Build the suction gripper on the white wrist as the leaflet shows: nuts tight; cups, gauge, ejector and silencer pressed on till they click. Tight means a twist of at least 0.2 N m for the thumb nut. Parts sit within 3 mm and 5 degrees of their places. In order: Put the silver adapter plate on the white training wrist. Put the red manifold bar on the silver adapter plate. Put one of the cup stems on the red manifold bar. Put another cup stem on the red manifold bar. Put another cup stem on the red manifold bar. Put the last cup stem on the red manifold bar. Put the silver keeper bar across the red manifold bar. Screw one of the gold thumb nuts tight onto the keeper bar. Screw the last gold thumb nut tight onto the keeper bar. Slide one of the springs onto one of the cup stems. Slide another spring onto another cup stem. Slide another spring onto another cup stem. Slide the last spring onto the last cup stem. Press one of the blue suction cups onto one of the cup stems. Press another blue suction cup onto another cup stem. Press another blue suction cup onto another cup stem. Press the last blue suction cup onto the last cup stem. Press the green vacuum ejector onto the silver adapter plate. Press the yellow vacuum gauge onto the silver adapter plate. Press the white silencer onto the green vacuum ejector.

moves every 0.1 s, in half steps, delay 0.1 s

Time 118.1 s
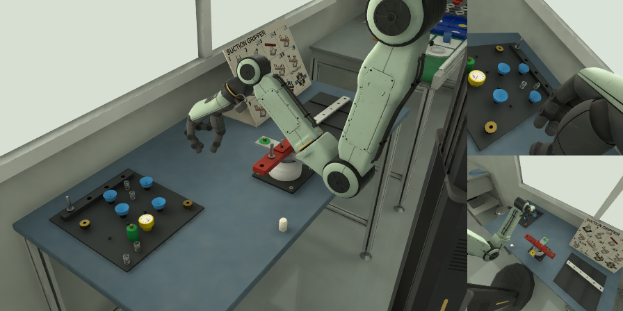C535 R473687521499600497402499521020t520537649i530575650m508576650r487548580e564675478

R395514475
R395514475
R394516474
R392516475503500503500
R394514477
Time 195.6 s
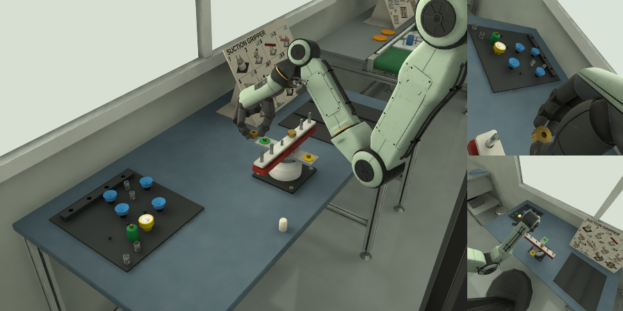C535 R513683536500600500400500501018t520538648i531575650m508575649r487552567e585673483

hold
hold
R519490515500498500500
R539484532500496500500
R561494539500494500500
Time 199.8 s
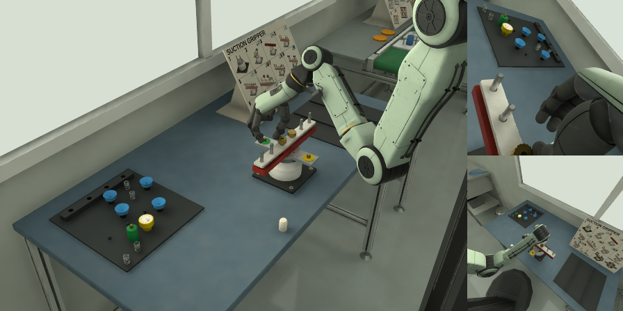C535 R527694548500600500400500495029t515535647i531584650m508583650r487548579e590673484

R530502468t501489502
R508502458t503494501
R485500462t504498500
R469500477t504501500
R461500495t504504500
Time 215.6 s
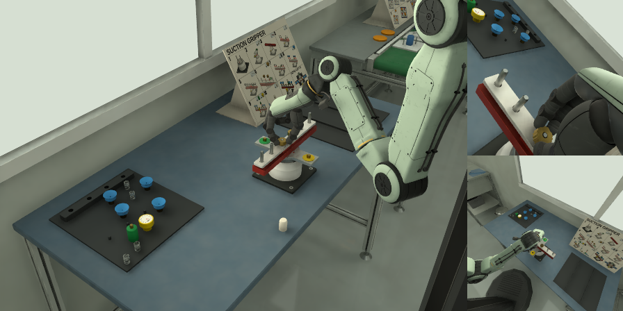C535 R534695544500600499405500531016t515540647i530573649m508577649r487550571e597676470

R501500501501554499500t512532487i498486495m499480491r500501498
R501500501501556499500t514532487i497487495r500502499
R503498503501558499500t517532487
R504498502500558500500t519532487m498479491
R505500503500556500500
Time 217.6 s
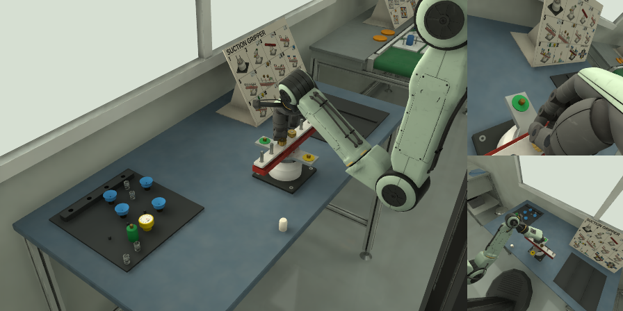C535 R533693545499600501504499600006t533552643i530578650m508578650r487550574e596676466

Rt485468506r500499506
R503504497t490487501
Rt497500500
R499502501500496500500t500505500
R500502500500470500500t502505500
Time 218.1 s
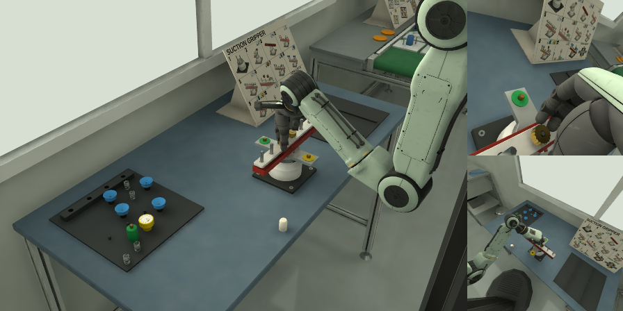C535 R534695544500600500503500600040t518525649i530583650m508584650r487549580e597676465

R501500499500442500500
R503498500500434500500
R503500500501436501500
R501500501501436501500
R501500501500436500500
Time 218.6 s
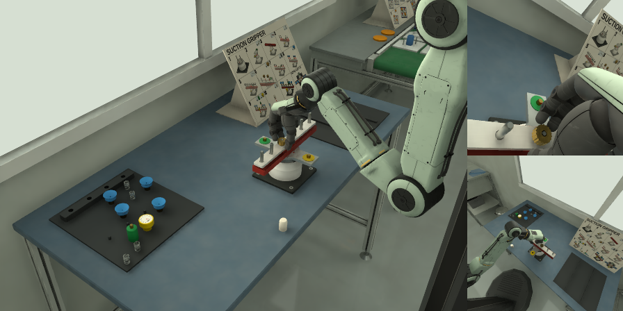C535 R534695544500600500446500584036t519528649i530583650m508584650r487549580e602676460

R501498501499436501500
R501498501499436501500
R501498501501440501500t500503500i500499500m500498500
R501500501500466500500t500507500i500495500m500494500
Rt500510500i500492500m500491500
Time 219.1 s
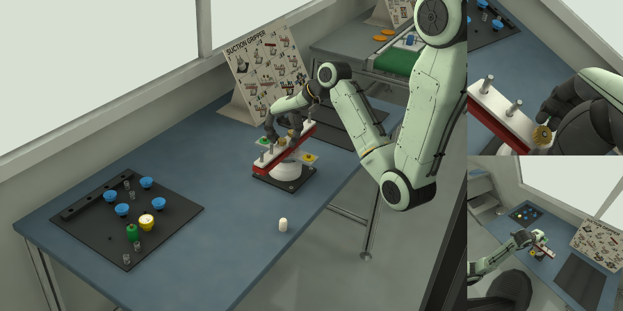C535 R535695544500600501412500547034t520530649i530583650m508583650r487549580e599676465

Rt500506500i500490500
Rt500505500i500498500m500499500
Rt500504498i500498499m500497498
R501502499500502500500t502518494i499492497m500490496r500500497
Rt503530488i498484495m499483493r500500496
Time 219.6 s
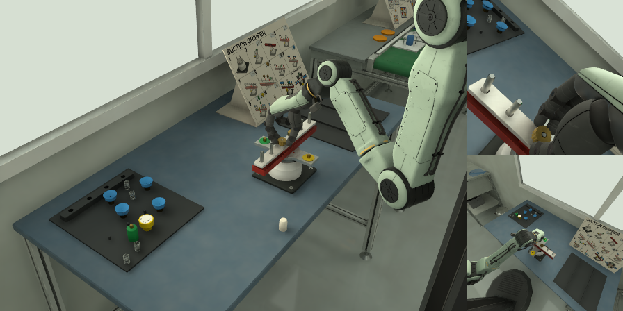C535 R534695544500600500411500547019t520539648i531577650m508577650r487549579e598676466

R501500499500504500500t504535485i497481494m499481492
R500500500500510500500r500500497
R500498500500518500500t504534485i497482493m500481491r500500497
R500498500500532500500r500500497
R500500500500544500500i497483494r500500497
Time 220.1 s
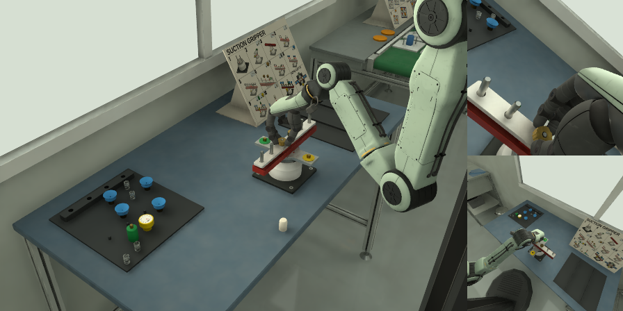C535 R534695544500600500420500559016t519540648i532574649m509577650r487549573e600676463

R501500499500548500500t505533486i496485495m498481492r500501497
R501498499500548500500
R500498500500548500500t508530488i496486495m499482493r500501497
R500500500500550500500t510528489
R501500501501550499500i497488495m499483492r500501498
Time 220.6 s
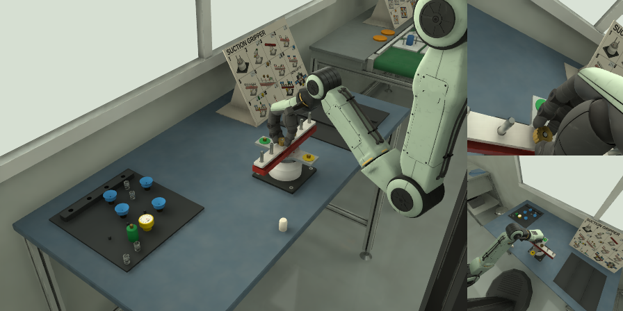C535 R534695543499600500455500589015t513541647i531573649m509577650r487550569e602676460

R503500500500550497500t513526490i497489496m498483492r500502499
R503498500499550499500t515525491r499502499
R503498500500548500500t516525491m500483493
R500498500500540500500t516525491i497486495m500487495
R497500497499530499500t516526491i497485495m500489496
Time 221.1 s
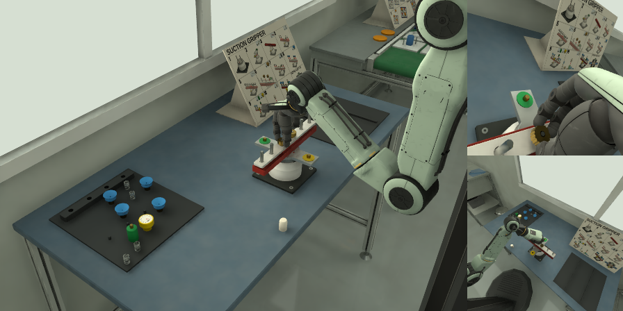C535 R535695544499600501497499600013t512541647i532575650m507572648r486552568e599676463

R495500497499516499500
Rt517524491i496485495m500492497
Rt518523492m500493497
Rt519522492i496486495
Rt513515496i497490497m500495498
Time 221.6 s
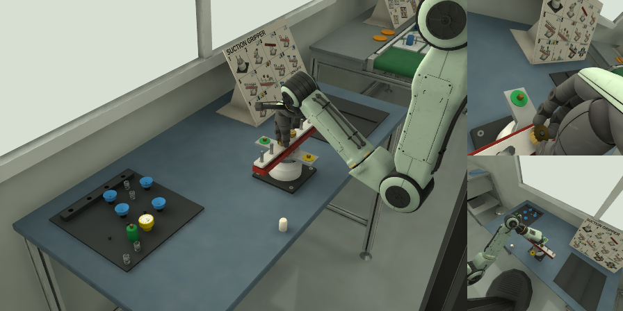C535 R535695544500600501503499600013t513542647i533576650m507572648r486552568e598676464

R494498500t504505499i499497499m500498499
Rt499500500i500499500m501500500
Rt500500499i500501500m500501500
R496500498t501500500
Rt501500500i500501500
R496500498500492500500t501497500i500503500m500503500
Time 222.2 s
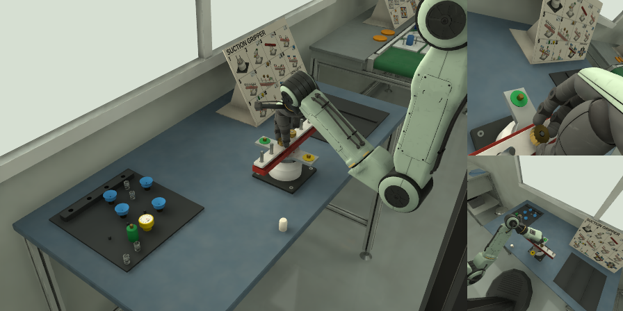C535 R534695544500600500504500600017t512540647i533578650m507574649r486552568e597676465

R497500500500466500500t504491500i499507499m501508500r500498504
R499502499497440500500t506488501i498507500m501511500r500499506
R501502499499434501500t505492501i498504500m501509500r500499506
R503500500501434501500t503497501i499500500m501502501r501499506
R501498501501434501500r501498505
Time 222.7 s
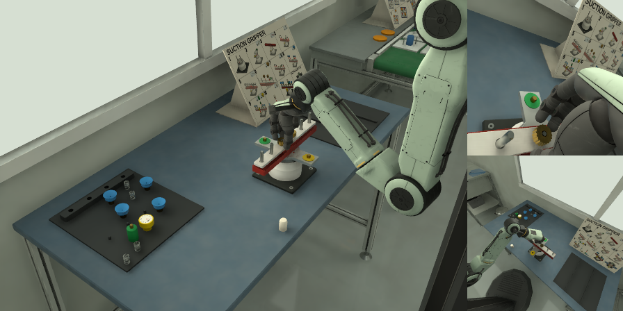C535 R534695543500600500462500593038t518529648i531585650m508586649r486551574e602676460

R501500501500436500500t501500500r500498505
R501500501500436500500t501500500i500499500r500499503
R501500501499434501500
R501500501499442501500t501502500i500498500m500497500
R501500501500468500500t500505500i500495500m500494500
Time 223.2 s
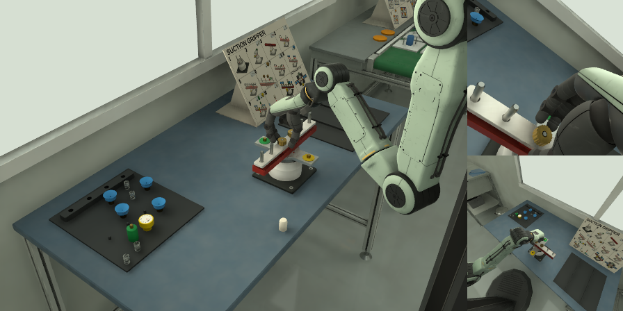C535 R534695544500600500415500553036t519529648i531584650m508584650r487548580e599676465

Rt500509500i500492500m500491500
Rt500510500i500490500m500494500
R500500500499502501500t500503500i500495500m500500499
Ri499501500
R501500499500502500500t501509497i499495498m499493497r500500499
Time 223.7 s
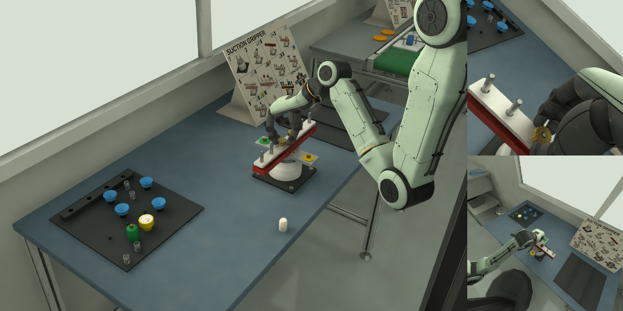C535 R534695544500600500411500546021t519537649i531576650m508578650r487548580e598676466

R501500499t503522493i498488496m499486496r500500496
R501500499500504500500i498487496m499486496
R501500499500510500500t503523492i498487496m499486495r500500496
R501500499500520500500t503527490i497486496m499484494r500500497
R501500499500534500500t504530488i497484495m500483493r500500497
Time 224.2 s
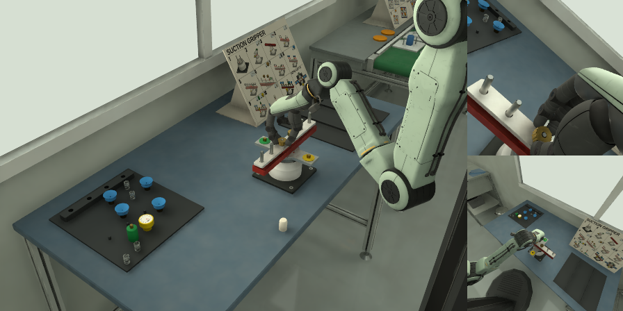C535 R534695544500600500414500551017t519539648i531575650m507576650r487548575e599676464

R501500499500544500500t505533485i497482493m500481491r500501497
R500500500500548500500r500501497
R500498500500550500500t506532486r500501497
R500498500501550499500t508531487i496484494r500501497
R501498499501550499500t510529489i496486495m499482492r500501497
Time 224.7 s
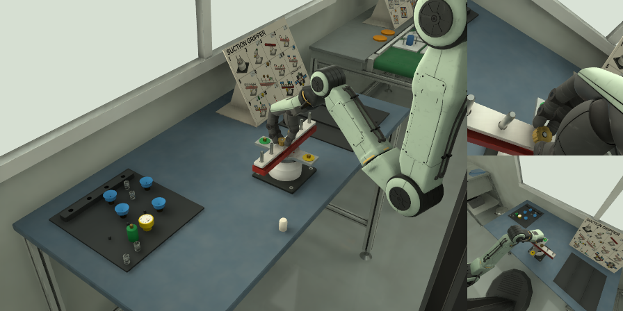C535 R534695544499600500443500582014t514541647i532573649m508576650r487550570e602676460

R501498499499550499500t512529489r500501498
R503498500499550499500t514528490i497488496r500502499
R503498500500550500500t515527490
R504500499500548500500t517526490i497490496
R506500500499542499500t519525491i497491497
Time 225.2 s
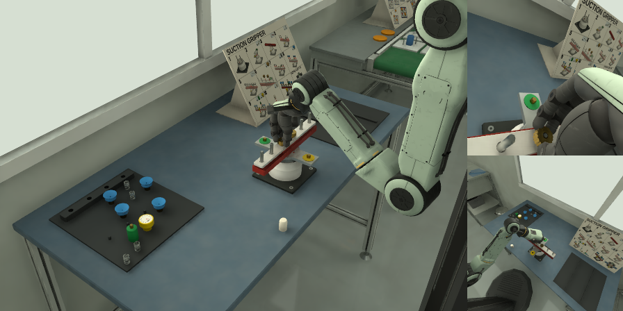C535 R533695544499600500485499599014t510541646i532571649m509578650r487552567e600676463

R506498500499532499500m498481492
Rt518524491i497486495m498487494
R495500497m499489495
R495500497499502499500t517523492
Rt518523492m500491496
